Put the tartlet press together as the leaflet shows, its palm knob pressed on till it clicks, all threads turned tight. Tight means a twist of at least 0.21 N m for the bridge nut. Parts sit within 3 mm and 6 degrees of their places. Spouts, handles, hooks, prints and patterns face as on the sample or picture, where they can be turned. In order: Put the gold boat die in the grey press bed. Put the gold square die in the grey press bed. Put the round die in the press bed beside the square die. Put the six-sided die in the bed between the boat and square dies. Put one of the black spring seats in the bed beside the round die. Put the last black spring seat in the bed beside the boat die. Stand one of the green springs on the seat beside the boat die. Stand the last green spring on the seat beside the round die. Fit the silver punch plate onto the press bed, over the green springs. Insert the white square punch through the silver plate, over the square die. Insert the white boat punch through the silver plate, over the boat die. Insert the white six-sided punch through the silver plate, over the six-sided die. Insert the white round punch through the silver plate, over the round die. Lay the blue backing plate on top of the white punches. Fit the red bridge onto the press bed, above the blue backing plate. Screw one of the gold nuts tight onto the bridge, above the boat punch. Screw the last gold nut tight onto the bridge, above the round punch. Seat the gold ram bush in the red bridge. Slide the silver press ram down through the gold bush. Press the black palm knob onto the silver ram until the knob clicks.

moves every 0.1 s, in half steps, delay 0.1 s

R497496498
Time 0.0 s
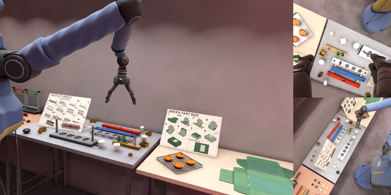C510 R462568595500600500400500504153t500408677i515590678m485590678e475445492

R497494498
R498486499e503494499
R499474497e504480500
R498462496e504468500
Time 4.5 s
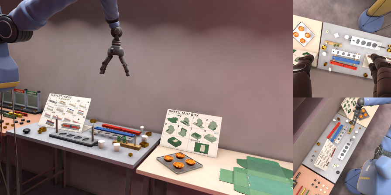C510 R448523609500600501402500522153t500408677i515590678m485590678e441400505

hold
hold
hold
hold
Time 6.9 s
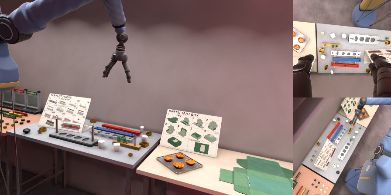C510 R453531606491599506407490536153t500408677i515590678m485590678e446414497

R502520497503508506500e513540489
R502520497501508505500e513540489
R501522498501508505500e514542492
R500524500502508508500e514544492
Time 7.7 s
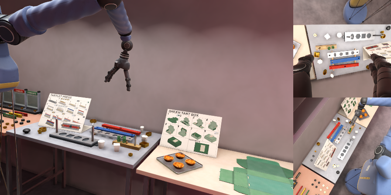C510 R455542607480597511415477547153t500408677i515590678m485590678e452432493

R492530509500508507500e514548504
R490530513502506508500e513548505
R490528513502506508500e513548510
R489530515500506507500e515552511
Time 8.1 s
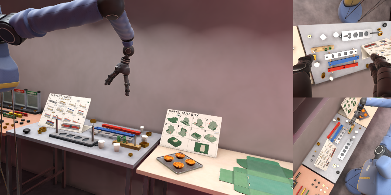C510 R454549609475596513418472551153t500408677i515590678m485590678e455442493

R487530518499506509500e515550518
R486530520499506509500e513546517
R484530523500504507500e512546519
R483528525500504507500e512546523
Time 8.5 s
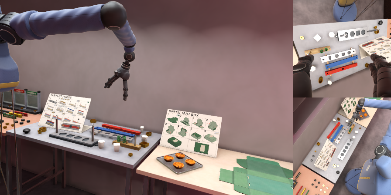C510 R451557614469594514424466555153t500408677i515590678m485590678e457453496

R482526527499504509500e513546526
R481524528499504509500e512542528
R479526532499502506500e512540535
R478524534499502506500e511536537
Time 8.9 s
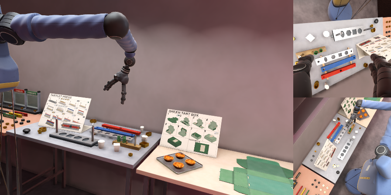C510 R448564621463592515428461557153t500408677i515590678m485590678e460462501

R477522535499502506500e511536541
R477520535499502506500e509534540
R476516537497500505500
R475516534497500505500
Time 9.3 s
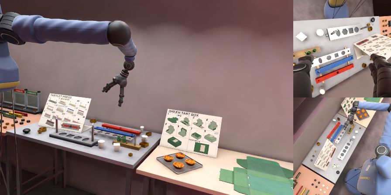C510 R443569629458590514430459559153t500408677i515590678m485590678e462470510

R477512540498500503500
R477510540498500503500
R477508540
R477506540497500501500e506510550
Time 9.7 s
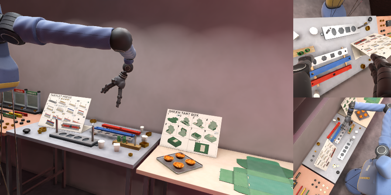C510 R439573638455589512432458559153t500408677i515590678m485590678e464476520

R478504538496498500500e506498557
R478502545496498500500e505500566
R477502551496498500500e502502568
R477494556496498500500e504498576
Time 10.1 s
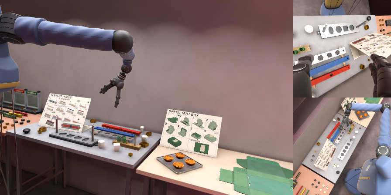C510 R435574645455589509431458560153t500408677i515590678m485590678e464478528

R480494546496498500500e500494563
R485494538497500498500e500494551
R487490534498500496500e499492548
R487486534496498495500e495490553
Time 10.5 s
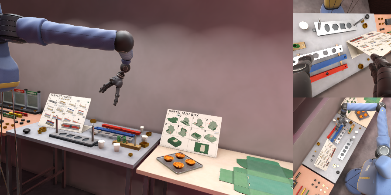C510 R432574655455589506431461560153t500408677i515590678m485590678e464476542

R489486535496498495500e494486554
R491486534496498495500e496484554
R492482533497500494500e498482547
R494480529497500494500e495480544
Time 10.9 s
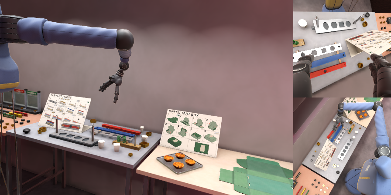C510 R430572663457590503429465561153t500408677i515590678m485590678e464473553

R495482527497498494500e493476547
R498484527497498494500e492480546
R499480525497500494500e493478540
R501482522497500494500e492476537
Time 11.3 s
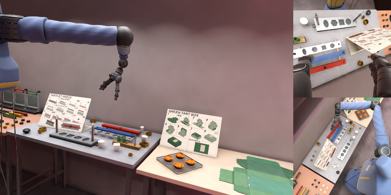C510 R430568669461592500427469561153t500408677i515590678m485590678e462468562

R503482518495498493500e491472539
R506484513495498493500e490472536
R507486511495500493500e490476533
R509488508495500493500e490474533
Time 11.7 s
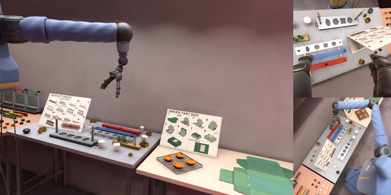C510 R432565674466594497425476562153t500408677i515590678m485590678e460462569

R512490503493498491500e489474535
R514492499493498491500e487476539
R515496497492498493500e487478534
R517494494492498493500e487478534
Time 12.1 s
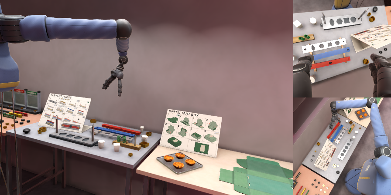C510 R436564675472595492423483562153t500408677i515590678m485590678e458456575

R518494492492496493500e487478530
R519494491492496493500e486478531
R520494489492498493500e488478525
R519494488493498491500e489480523
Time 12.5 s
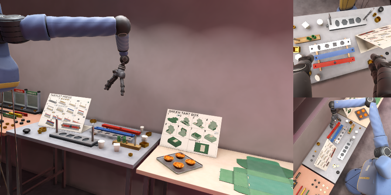C510 R441564673476596485421490561153t500408677i515590678m485590678e456451580

R519494488495498493500e490484522
R518492490494500494500e489484523
R514492492494500494500e489486523
R511492493e492492518
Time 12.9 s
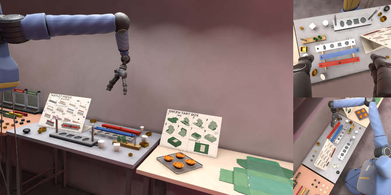C510 R446563671480596481421496561153t500408677i515590678m485590678e454446583

R511494493497498498500e493496517
R509492493497500498500e493496517
R506494494498500496500e494496515
R503494495
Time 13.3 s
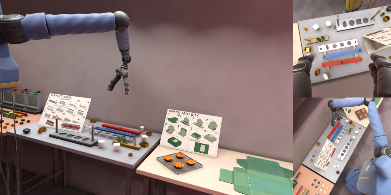C510 R449562670482596479420499561153t500408677i515590678m485590678e453443585

R500494496498500499500
hold
hold
hold
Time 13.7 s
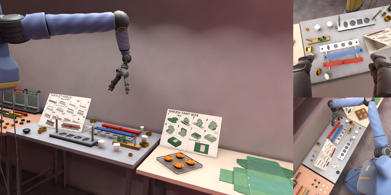C510 R449562670483596478420500560153t500408677i515590678m485590678e452443585

hold
R495496497
R493494496
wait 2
R497496498
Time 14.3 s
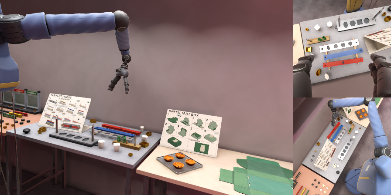C510 R449561669483596478420500560153t500408677i515590678m485590678e453443585

hold
R497494498t500503500i500497500m500497500
R498480499501502498500t500512500i500489500m500489500
R505470499501506498500i500488500m500488500
R522490499502518497500t500510499i500489499m500489499
R538524499504530498500t500508499i500490499m500490499
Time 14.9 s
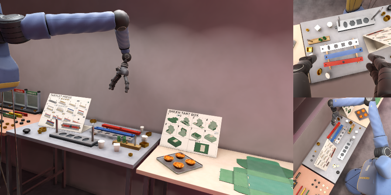C510 R450558670483596479422500562140t500418677i515580679m485580679e453442584

R548546498505534496500t500507500i500489500m500489500
R549552499505536496500t500506500i500488500m500488500e511536490
R548552501506536494500t500506500i500488500m500488500e509532493
R547552500504536493500t500507500i500488500m500488500
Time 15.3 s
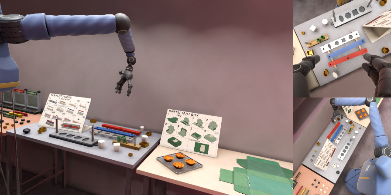C510 R460567670481597485439500580118t500427677i515567678m485567678e455448580

R545550498504536493500t500508500i500488500m500488500
R547550500504536493500t500508500i500488500m500488500
R548552498505536491500t500509500i500489500m500489500
R548552498505536491500t500509500i500495500m500495500
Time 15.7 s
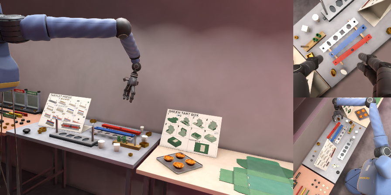C510 R471579671482598492464501593095t500436677i515553678m485553678e457455578

R547552500504538493500t500510500i500496500m500496500
R546552501502536492500t500510500e501552505
R547552500501536491500t500501500i500497500m500497500
R547550500502536492500t500511499i500489499m500489499
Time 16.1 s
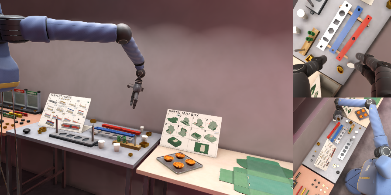C510 R482592671486599498491500600077t500447677i515547678m485547678e458464577

R547548502502536492500t500501500i500499500m500499500
R547552500500536493500t500513498i500493499m500493499
R547552500500536493500t500499500i500505500m500505500
R546552501501536491500t500499500
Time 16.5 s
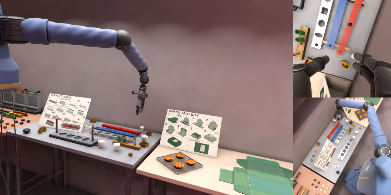C510 R494604672490600501519501598066t500453676i515541678m485541678e458472580

R547552500500536493500e482544543
R546550501500536493500
R546552501498536492500
R544554500498536492500
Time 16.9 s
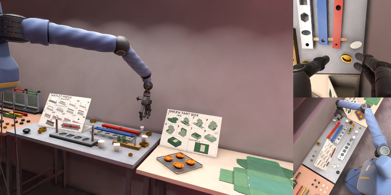C510 R505616673495600502545500589070t500453676i515545678m485545678e455480587

R543554502497534494500
R539556500497530494500
R521550500499520495500
R504538498
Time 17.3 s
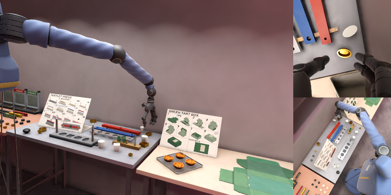C510 R516629673499600500567501574070t500453676i515545678m485545678e448494599

R497520498
R496502495501500498500
hold
hold
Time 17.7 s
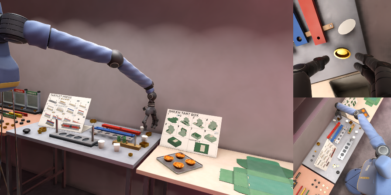C510 R517635674500600500569500572070t500453676i515545678m485545678e445499602

R490512497
R486530496e474540529
R486538496500502500500e469546533
R490536497e464554534
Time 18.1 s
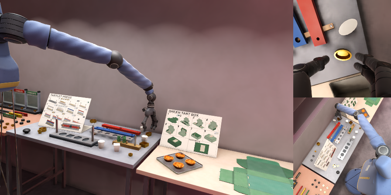C510 R516639674500600500569500572070t500453676i515545678m485545678e444502603

R493528496e463552532
R493516496e468544527
R494504494e474532524
Re479526520
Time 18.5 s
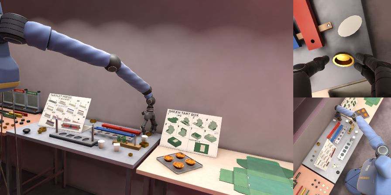C510 R515646674500600500570500571070t500453676i515545678m485545678e441507606

hold
hold
hold
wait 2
R493494491
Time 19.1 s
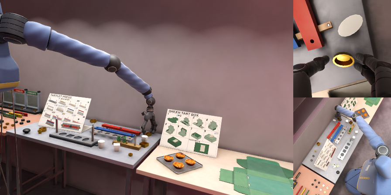C510 R515647674500600500570500571070t500453676i515545678m485545678e441507606

hold
hold
R493496496
hold
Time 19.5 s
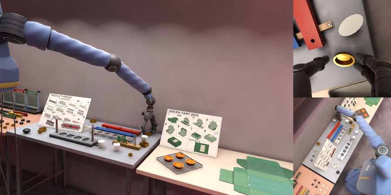C510 R515646673500600500570500571070t500453676i515545678m485545678e441507605

Rt500505500i500495500m500495500
hold
Rt500505500
Rt500505500i500495500m500495500
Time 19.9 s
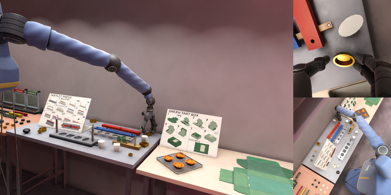C510 R515646674500600500570500571064t500456676i515542678m485542678e441507606

Rt500505500
Rt500505500i500496500m500501500
Rt500505500i500496500
Rt500499500i500496500
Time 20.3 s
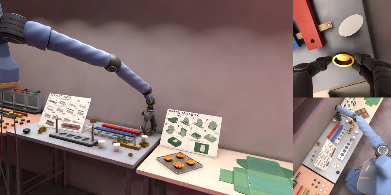C510 R515646674500600500570500571055t500461676i515538678m485539678e441507606

Rt500503500i500498500m500497500
Rt500508498i500494499m500492499
Rt500515496i500491498m500488498
Ri500490498m500489498
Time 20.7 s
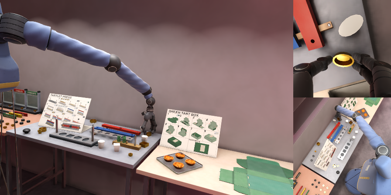C510 R515646674500600500570500571054t500462677i515537678m485540678e441507606

Rt500515496i500489498m500488498
Rt500514497
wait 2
R494472494
R492446493
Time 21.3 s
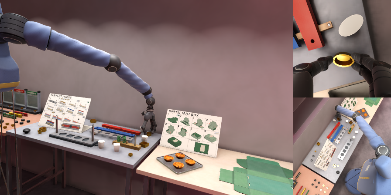C510 R515646674500600500570500571051t500464676i515535678m485538677e441507605

R480424491500498500500
R458418485
R428438476500494500500e541462429
R403466471500492500500
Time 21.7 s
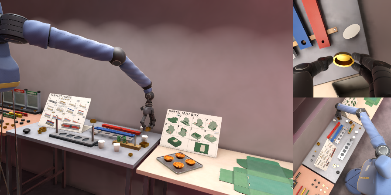C510 R513635673501600500569499572051t500464676i515535678m485538678e451493593

R394486471499490502500
R393494472498490503500
R392498471499490502500
R392496471501492503500e511494465
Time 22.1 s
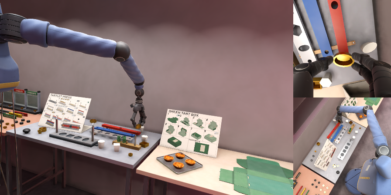C510 R490629666502600500564499577051t500464676i515535678m485538678e458488576

R392494471501492503500e508494470
R393496470499490502500e505498475
R391498469498490503500e503502483
R393496470498490503500e503500488
